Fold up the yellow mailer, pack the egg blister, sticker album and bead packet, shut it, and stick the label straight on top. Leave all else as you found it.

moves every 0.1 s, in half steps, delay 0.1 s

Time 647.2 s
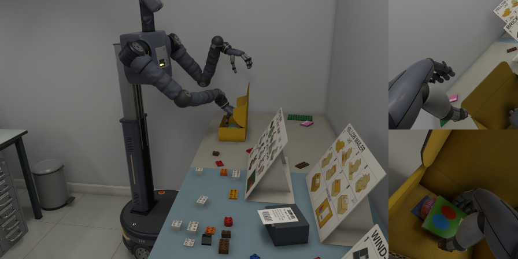C521 R555669696500600500597500476077t516501625i521593625m504594625r487592621l472590609e482607638 L566585708529594482420534549072t515496625i521409625m504409625r487409622l473407608e511613770

Ri500504500m500507500l500508497
Rt499497500
Rm500503500
hold
hold
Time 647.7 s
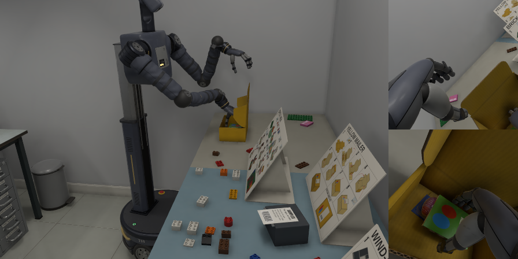C521 R555669696500600500597500476089t515496624i521598625m504601625r487598621l472599605e482607638 L566585708529594482420534549072t515496625i521409625m504409625r487409622l473407608e511613770

R497476499t500501500i500499500m500497500r500499500l500499501e513486487
R494456501t500504501i500497501m500499500r500496500l500497501e522474479
R494454501t500509501i500495501m500498500l500497501e519478481
R492462503t500510501i500495501m500498500r500496500l500497501
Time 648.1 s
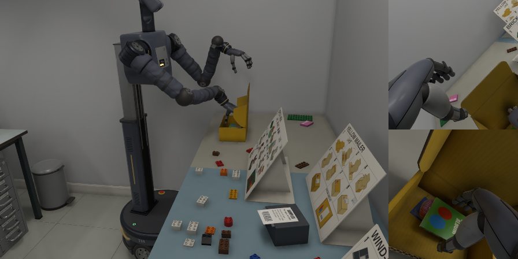C521 R554663697500600500597500476085t515498625i521596626m504600625r487596621l472596606e484604636 L566585708529594482420534549072t515496625i521409625m504409625r487409622l473407608e511613770

R488462503t500501499i500498499m500495500r500497500l500498501
R482458502t500499499i500499499m500495500r500495500l500496502
R468450494498498497500t500499499i500499499m500495500
R454444486498494489500t500502500i500496500m500495500
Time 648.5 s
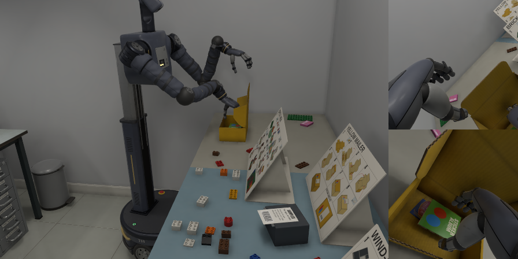C521 R551654697500600500597500476076t515502625i521592625m504595625r487591621l472593608e486603633 L566585708529594482420534549072t515496625i521409625m504409625r487409622l473407608e511613770

R438444472497490483500m500495500e486498436
R426448461496488479500t500502500i500498500m500499500r500499500l500499500e479496424
R430454459496488479500t500507500i500497500m500499500
R439464467496488482500t500501500i500499500m500499500
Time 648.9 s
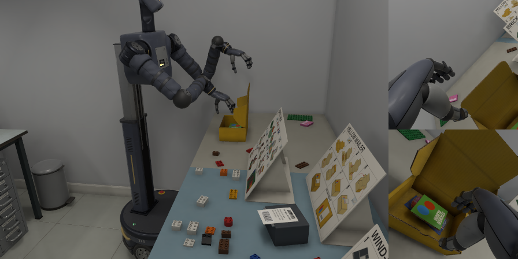C521 R538642690514599498598486483070t515505625i521589625m504591625r487589621l473590609e482602620 L566585708529594482420534549072t515496625i521409625m504409625r487409622l473407608e511613770

R465480482t500506500i500496500m500496500
Rt500497500i500501500m500498500l500498501
R500500500t500498500i500501500
R501500502500500500500l500499500
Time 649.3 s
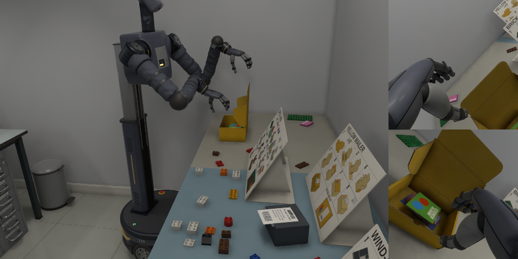C521 R532638687521598498597479488065t515508625i521587625m504588625r487589621l472590609e479602612 L566585708529594482420534549072t515496625i521409625m504409625r487409622l473407608e511613770

R500500500l500501500
hold
Rl500501500
hold
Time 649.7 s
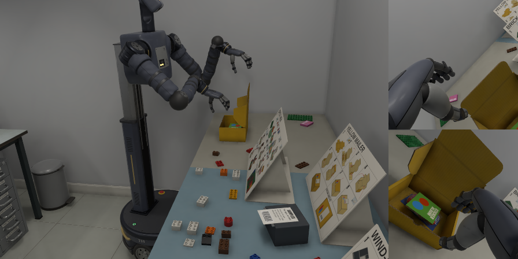C521 R532638687521598498597479488067t515506625i521588625m504588625r487589621l472590609e479602612 L566585708529594482420534549072t515496625i521409625m504409625r487409622l473407608e511613770

B500500498
B500500493
B500500486
B500500478
R499500498 L498500497 B500500471
